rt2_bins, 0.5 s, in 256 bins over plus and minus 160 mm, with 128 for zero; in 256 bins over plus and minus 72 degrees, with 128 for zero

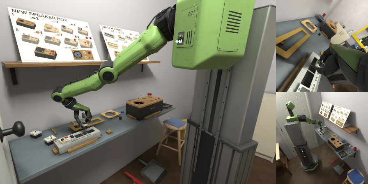R 417 -464 871, -6 15 -99, -93 -36 0, 18, tips 16 30 124, 24 64 125, 7 64 125, -10 43 55. Base. Camera 455 365 1271, -41 -88 -25, -91 42 3

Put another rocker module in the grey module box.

0 128 128 106 128 128 128 246 128 128 128 128 128 128 128 128 128 128 128 128 128 128 128
